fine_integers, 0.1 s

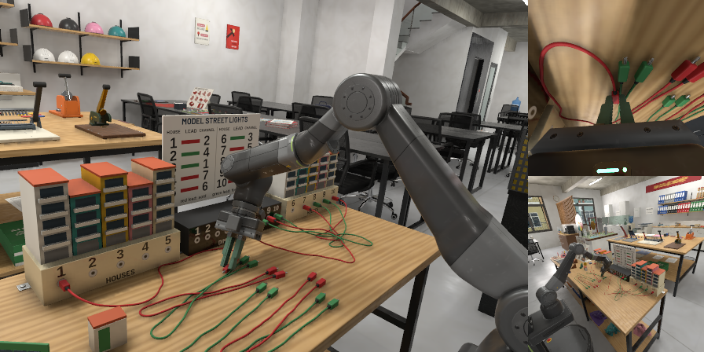R 649 123 20, -17 47 -87, -95 -32 1, 12. Base. Camera 49 663 466, 66 -71 -26, -71 -70 8
64871,12302,1997,-22596,16157,6097,1166,0,0,0

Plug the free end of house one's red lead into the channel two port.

64849,12457,2654,-22557,16204,6091,0,-7,-7,-2
